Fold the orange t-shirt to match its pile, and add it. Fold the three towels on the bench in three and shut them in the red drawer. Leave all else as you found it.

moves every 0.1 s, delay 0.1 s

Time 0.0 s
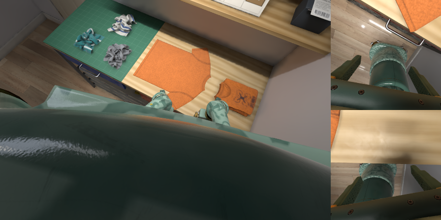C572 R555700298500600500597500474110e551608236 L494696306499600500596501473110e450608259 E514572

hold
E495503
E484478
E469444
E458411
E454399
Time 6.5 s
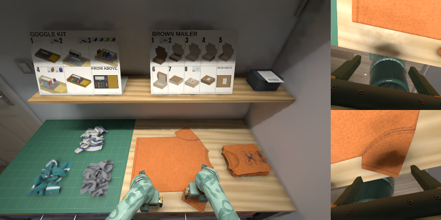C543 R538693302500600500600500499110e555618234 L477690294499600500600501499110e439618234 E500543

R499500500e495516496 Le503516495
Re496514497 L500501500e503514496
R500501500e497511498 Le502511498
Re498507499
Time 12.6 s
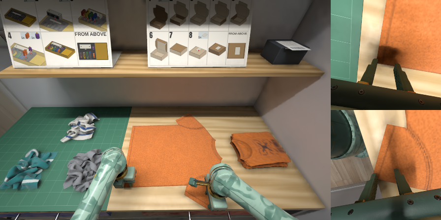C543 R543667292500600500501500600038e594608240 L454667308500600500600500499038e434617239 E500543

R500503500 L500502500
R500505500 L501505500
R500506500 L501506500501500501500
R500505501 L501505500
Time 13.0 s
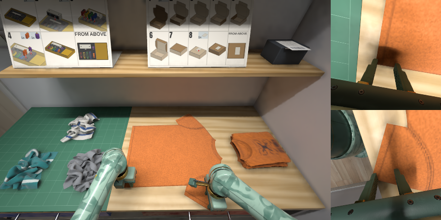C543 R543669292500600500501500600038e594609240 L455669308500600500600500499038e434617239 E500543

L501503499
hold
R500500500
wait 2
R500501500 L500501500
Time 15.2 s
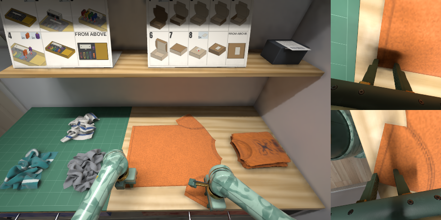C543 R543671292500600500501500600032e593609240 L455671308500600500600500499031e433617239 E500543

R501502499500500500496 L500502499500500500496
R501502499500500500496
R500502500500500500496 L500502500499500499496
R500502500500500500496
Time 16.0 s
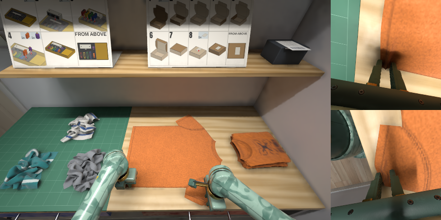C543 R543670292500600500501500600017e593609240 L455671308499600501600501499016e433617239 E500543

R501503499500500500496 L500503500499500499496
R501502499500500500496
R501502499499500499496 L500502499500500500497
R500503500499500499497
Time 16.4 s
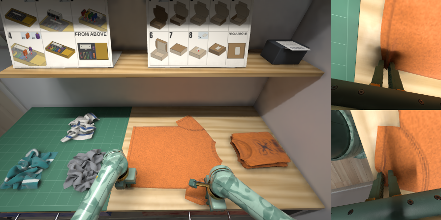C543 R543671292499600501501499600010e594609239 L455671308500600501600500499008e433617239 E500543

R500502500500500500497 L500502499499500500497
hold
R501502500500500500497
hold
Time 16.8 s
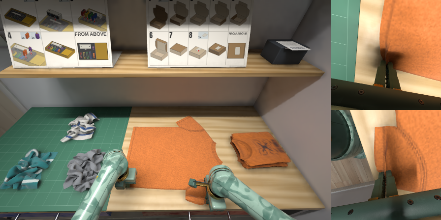C543 R543670292499600500501500600003e593609240 L455671308499600500600501499004e433617239 E500543

hold
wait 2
R501503500500500499506
L500503499
R501502499
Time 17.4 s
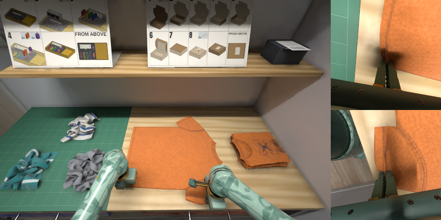C543 R543671292500600500501500600004e594609240 L455671308500600500600500499004e433617239 E500543

L500502499
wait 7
R501498496 L500498496
R501494493 L500494492
R501490488 L499491486
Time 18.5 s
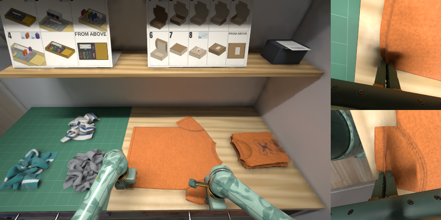C544 R543670291500600500501500600004e594609239 L455670307500600500600500499004e433617238 E500543

R501489484 L499490482
R501491481 L500493479500501499500
R501494481499499500500 L500496479
R501496480 L499497479
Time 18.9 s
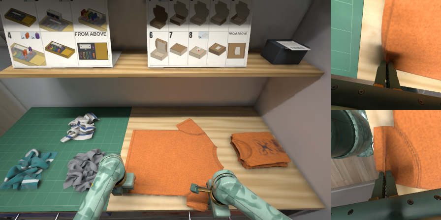C543 R543666285500600501501499600004e597607235 L454667301500600500600500499004e433618231 E500543

R500496480 L499498478
R500497478 L499499477
R501498478 L500499476
R501498477 L500499475
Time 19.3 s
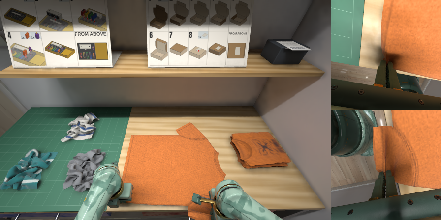C544 R544664277500600500500500600004e599606230 L454666291500600500600500498004e432617222 E500543

R500498477 L500499475
R500499478 L500499476
R500499481 L500500480e492495483
R500500485 L499500484e493496487
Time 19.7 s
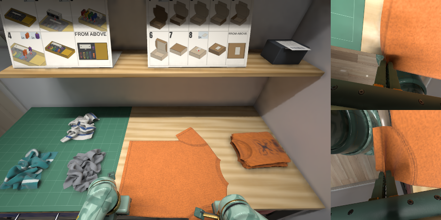C543 R544664267500600500501500600004e602604224 L454665281500600500600500498004e430615212 E500543

R500500489 L500500489e496497491
L500500494e498498495
Le499499499
hold
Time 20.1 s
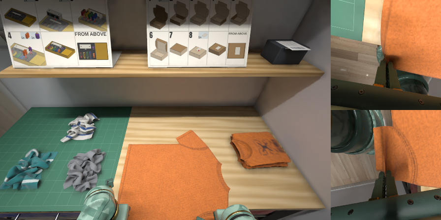C543 R543664262500600500501500600004e603603221 L454665276500600500600500498004e428614208 E500543

R500500500
hold
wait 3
Le490500504
Le471499513
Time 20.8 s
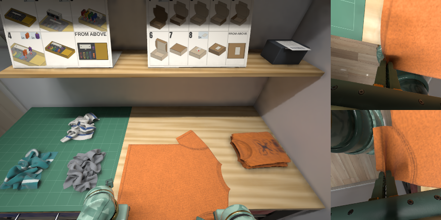C544 R544664262500600500501500600004e603603221 L454666276500600500600500498004e428614208 E500543

L500500500e458496521
L500500499e455493526
Le457491529
L499500498499500500500e460489532
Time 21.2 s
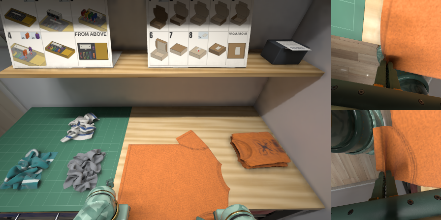C544 R544664262500600500501500600004e603603221 L454666276500600501600500498004e413613216 E500543

Le463486534
L499500499e467484535
Le471483536
L499500499e475482536
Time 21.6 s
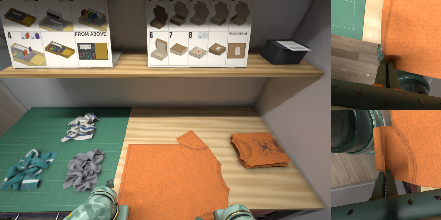C543 R544664262500600500500500600004e603603221 L454666276500600501600500498004e395606234 E500543

Le479481536
R500497501 L499499499498499499500e485484531
R500492503499500500500 L499496500e492490519
R500486507498500500500 L499492502497500500500
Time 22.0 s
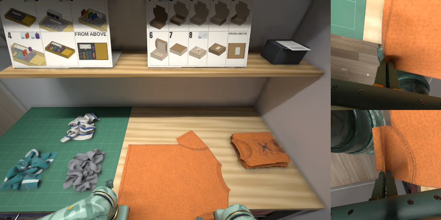C544 R544663263500600500500500600004e603603221 L454665276500600500600500499004e389600244 E500543

R499479511497500499500 L500488505496500500500
R498476515497500499500e491506514 L500486507495500500500
R499477518496500500500e491506518 L499487508495500500500
R499480519496500500500 L499489509494500500500
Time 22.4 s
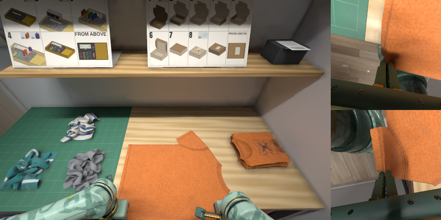C544 R543654268500600496501504600004e601605228 L453660278500600494600500499004e389598250 E500543

R499484520496500500500 L499491510494500500500
R498487521496501500500 L500492511495500501500
R498489523496501500500 L500494511495500501500
R499491525496500499500 L499494512494500500500e503494518
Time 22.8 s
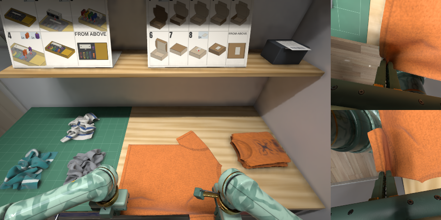C544 R543648276500600491501509600004e599606237 L453657282500599487600500499004e390597255 E500543

R499493527496500500500e500491536 L499495514494500500500
R499494527496500500500 L499496516494500500500
R499496527496500500500 L500498515494500500500
R498498527496500501500 L499499515494500500500
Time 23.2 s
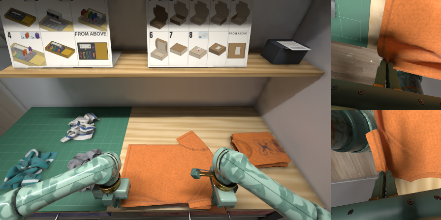C544 R542645287501599485501515599004e599602251 L453655288499598478600500499004e392595262 E500543

R498501527496500501500 L499500514495500500500
R499503527496500500500e490494522 L499500515495500500500
R499504527497500500500e490492523 L499502514494500500500
R499505527497500500500e488495520 L500503514494500500500
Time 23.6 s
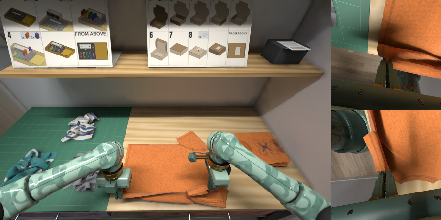C544 R542645299500597478501522597004e595600262 L453655294499595470600500499004e395594267 E500543

R499506526497500500500e484499517 L500503514495500500500
R498508525496501500500e481500515 L499504514495500500500
R498511525496500500500 L499506513494500500500
R498514524497500500500 L499507512494500500500
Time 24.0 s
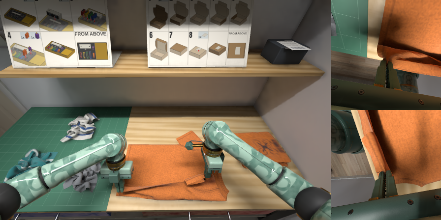C544 R541648310500596472501528596004e588599270 L453656300499592462600500499004e400594273 E500543

R498517522497500500500 L500509512494500500500
R499518518496500500500 L500510510494500500500
R499520515496500500500 L499511508494500500500
R498522512496500500500 L499511507494500500500
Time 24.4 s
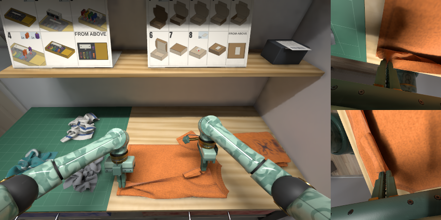C544 R541655319500594465501535594004e578599276 L453660305500588452600500499004e407595277 E500543

R498522509497500499500 L499511505494500500500
R499519506497500499500 L500510504495500500500
R499515504498500500500 L500508502496500501500
R499510502 L499505501
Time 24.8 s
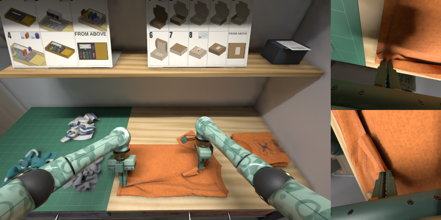C544 R540664323500591458501542591004e568597281 L453665307500583444600500499004e415595281 E500543

L499502500
R500501499 L500501499500500500500
hold
hold
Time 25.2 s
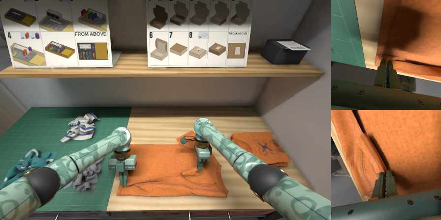C544 R540667324500591458501542591004e566596282 L452667308499582443600501499004e417595282 E500543

hold
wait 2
R500500500499500500530 L500499500500500500530
hold
R500499500 L500500500
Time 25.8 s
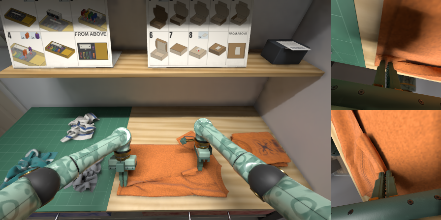C544 R540667324500591458501542591007e565596283 L452667308499582442600501499019e417595282 E500543

hold
hold
hold
R500499500 L500499500
R500493505502500500500 L500494506502500500500
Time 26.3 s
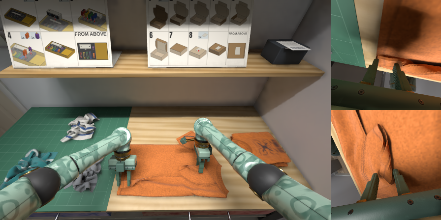C544 R540667324500590457501543590034e565596283 L452667308499582442600501499034e417595282 E500543

R500487511503500500500 L500489513505500499500
R500482515505500500500 L500485520509500499500
R500480516507501500500 L500482524512500500500
R500481515510500500500 L500482525514500500500
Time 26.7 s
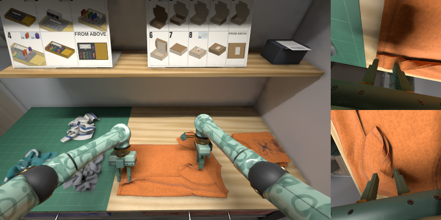C544 R540662328500592461501539592034e566594284 L452663313500586448600500499034e415593283 E500543

R500484513511500500500 L500484523515500500500
R500487510511500500500 L500486521516500500500
R500488510511500500500 L500487520516500500500
R500490509511500500500 L500489518515500500500
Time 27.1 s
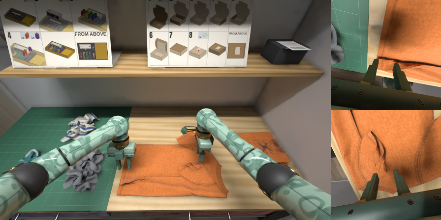C544 R540655334500597476501524597034e572595282 L453656323500595468600500499034e410591283 E500543

R500492508511500500500 L499491516515500500500
R500494506510500500500 L500493512514500500500e492504491
R500496504508500500500 L500495509512500500500
R500498502507500500500 L500497506509500500500
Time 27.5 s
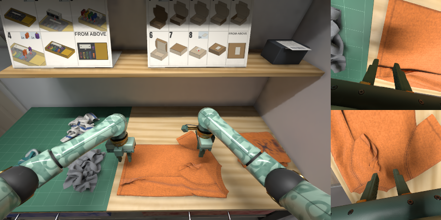C544 R540652338500600492502508600034e576597279 L453652330500599490600500499034e406591280 E500543

R500499501505500500500 L500499503506500500500
L500500501504500500500
hold
hold
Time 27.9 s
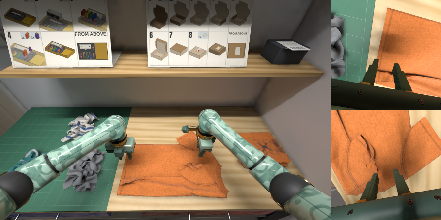C544 R540651338500600499502501600034e578598277 L453651332500600500600500499034e404592278 E500543

hold
R500499500 L500499500
hold
Re500506499 Le498504501
R500499500e502510500 Le496507502
Re503511502 L499499499e495508503
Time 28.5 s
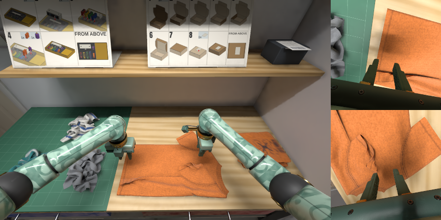C543 R540650338500600499502501600034e578598277 L453650332500600500600500499034e404592278 E500543

R500498500e504511503 L500498500e495508504
Re505513504 Le495510505
R500499499500500500500e506514505 Le494511506
Re506515506 Le494511507
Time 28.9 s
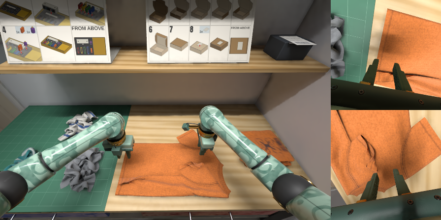C543 R540644337500600499502501600034e580597277 L452644330500600501600500499034e402590278 E500543

Re506516508 Le493512508
Re507515509 Le493512509
Re508514510 Le493511509
Re508512511 Le493511510
